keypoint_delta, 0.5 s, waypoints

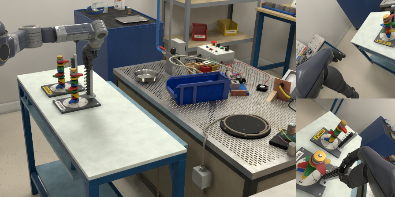R -278 694 1902, 0 100 -1, -47 0 88, 14, tips 16 30 124, 24 59 125, 7 59 125, -10 42 56, -22 42 51. L -727 544 1794, 0 100 0, 5 0 -100, 96, tips 15 12 123, 21 -106 124, 4 -106 125, -13 -107 122, -28 -104 102. Base. Camera 886, 1 41 91, 100 -2 0

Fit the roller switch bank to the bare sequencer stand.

R496502498494500512506500488t502525490i497487495m499487494r500500500l501500500 L499500500 B500500500
